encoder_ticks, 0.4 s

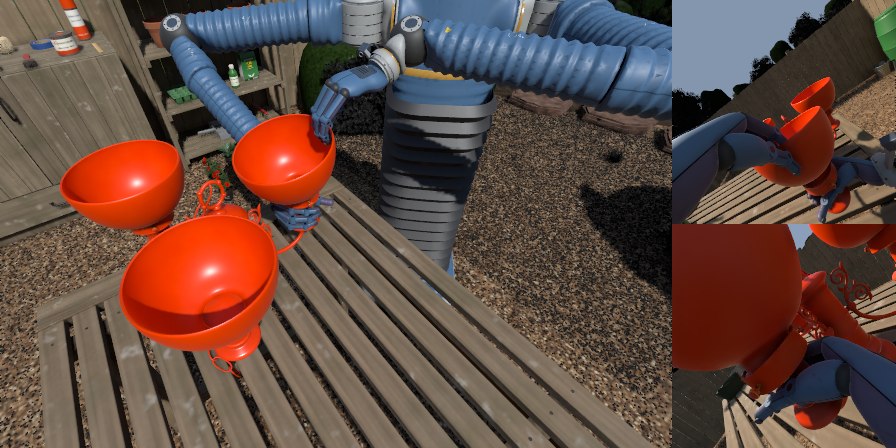R joints 92 81 -124 130 114 37 47, 584 -280 157, 42 91 -1, 91 -42 0, 25, tips 16 6 146, 23 49 141, 6 43 138, -10 55 137. L joints 96 16 -86 125 35 -67 86, 519 -266 308, 23 -41 -88, -71 54 -44, 0, tips 15 -37 143, 24 -50 143, 5 -50 142, -11 -58 138. Torso joints 322. Camera 1110 -133 651, -70 -14 -70, -17 99 -3
3093,2970,639,3530,3348,2464,2581,25,16,6,146,23,49,141,6,43,138,-10,55,137,3146,2225,1075,3473,2442,1281,3023,0,15,-37,143,24,-50,143,5,-50,142,-11,-58,138,322

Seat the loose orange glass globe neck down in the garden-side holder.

3089,2969,638,3526,3329,2469,2597,10,12,20,147,20,36,135,6,43,138,-10,52,136,3146,2225,1075,3468,2439,1285,3019,0,21,-82,130,17,-23,127,5,-35,133,-11,-51,135,322
